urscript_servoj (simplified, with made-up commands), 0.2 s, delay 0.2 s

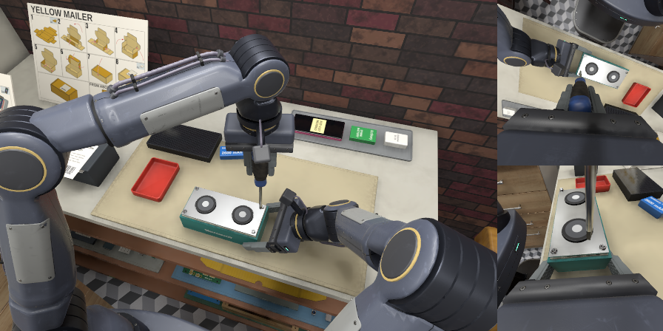R joints 2 33 1 113 48 49 49, 411 -36 826, -4 81 -58, 100 4 0, 90. L joints -39 35 9 65 -19 95 65, 426 -45 1042, 0 0 -100, -30 95 0, 29. Torso joints 385. Base. Camera 69 -184 1542, 56 25 -79, 37 -93 -4
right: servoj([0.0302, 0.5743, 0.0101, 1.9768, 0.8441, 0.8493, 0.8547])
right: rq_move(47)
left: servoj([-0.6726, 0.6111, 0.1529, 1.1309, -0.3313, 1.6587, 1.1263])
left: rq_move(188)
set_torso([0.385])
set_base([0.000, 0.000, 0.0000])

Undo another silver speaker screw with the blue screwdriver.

right: servoj([0.0271, 0.5767, 0.0101, 1.9779, 0.8420, 0.8454, 0.8555])
right: rq_move(70)
left: servoj([-0.6396, 0.6212, 0.2010, 1.1262, -0.3578, 1.6612, 0.8738])
left: rq_move(254)
set_base([0.000, 0.000, -0.0001])
